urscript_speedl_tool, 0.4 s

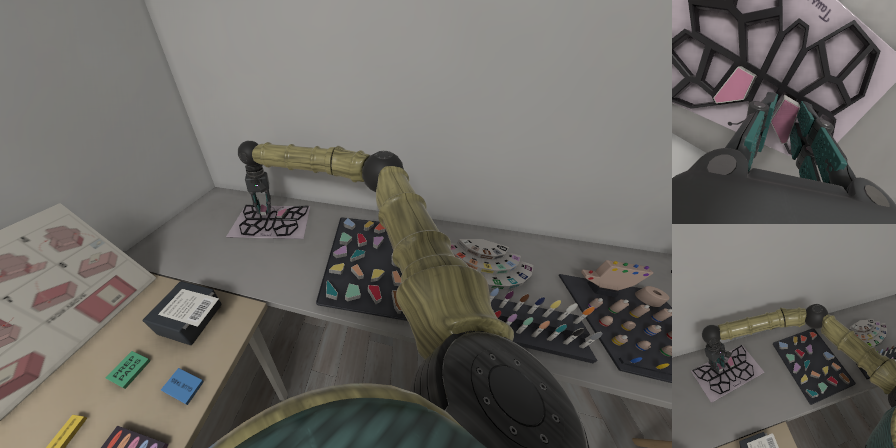R -306 535 784, 0 100 -1, -98 0 -21, 29. Base. Head -39 39. Camera 1388, 0 62 78, 100 0 0

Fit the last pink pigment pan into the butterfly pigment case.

speedl(in_tool([0.000, 0.001, 0.033, 0.00, 0.00, -0.02]), a=5)
rq_move(208)
set_base([0.000, 0.000, 0.000])
set_head([0.00, 0.00])
